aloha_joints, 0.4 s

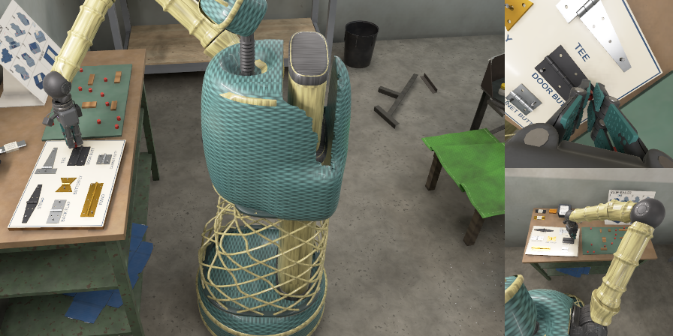R joints 133 19 41 111 -55 -52 22, 666 -36 58, 0 0 -100, 64 -77 0, 8. Torso joints 500. Base. Camera -41 1354 1208, 4 -74 -67, -100 -5 0
[2.317, 0.333, 0.720, 1.943, -0.965, -0.912, 0.387, 0.07, 0.500, 0.000, 0.000, 0.000]

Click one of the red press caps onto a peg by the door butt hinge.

[2.310, 0.328, 0.713, 1.943, -0.970, -0.902, 0.389, 0.04, 0.500, 0.000, 0.000, 0.000]
